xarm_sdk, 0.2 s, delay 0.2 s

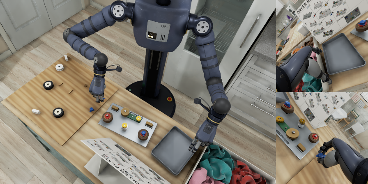R 469 -226 91, 0 0 -100, 100 6 0, 13, tips 15 32 124, 24 59 125, 6 60 125, -10 41 57, -21 40 52. L 599 310 118, 0 0 -100, -94 33 0, 96, tips 15 12 123, 24 -105 124, 6 -106 125, -10 -40 66, -21 -39 60. Base. Camera 1061 75 1075, -57 -9 -82, -23 97 5
right.set_servo_cartesian([469.3, -226.4, 91.3, 179.8, 0.0, 93.5])
right.set_gripper_position(114)
right.move_thumb(15.0, 31.8, 123.8)
right.move_index(23.6, 59.4, 124.8)
right.move_middle(5.7, 60.1, 124.5)
right.move_ring(-10.1, 41.1, 57.1)
right.move_little(-21.3, 40.4, 51.7)
left.set_servo_cartesian([599.2, 309.8, 118.5, 179.9, -0.2, -109.1])
left.set_gripper_position(850)
left.move_thumb(15.2, 12.3, 123.0)
left.move_index(23.9, -105.4, 124.3)
left.move_middle(6.0, -106.2, 125.3)
left.move_ring(-9.9, -40.4, 66.4)
left.move_little(-21.4, -39.4, 60.0)
base.move(0.0, 0.0, 0.0)

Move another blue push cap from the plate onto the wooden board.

right.set_servo_cartesian([463.3, -258.1, 39.8, 180.1, 0.0, 90.8])
right.set_gripper_position(0)
right.move_thumb(16.5, 46.7, 119.4)
right.move_index(22.2, 52.4, 122.3)
right.move_middle(5.6, 53.1, 121.3)
right.move_ring(-10.0, 42.4, 55.9)
right.move_little(-21.1, 40.9, 51.2)
left.set_servo_cartesian([599.2, 309.8, 118.6, 179.8, -0.2, -109.1])
left.move_thumb(15.1, 12.0, 123.1)
left.move_index(23.5, -105.6, 124.3)
left.move_middle(5.5, -106.2, 125.3)
left.move_ring(-9.9, -40.6, 66.6)
left.move_little(-21.6, -38.9, 59.2)
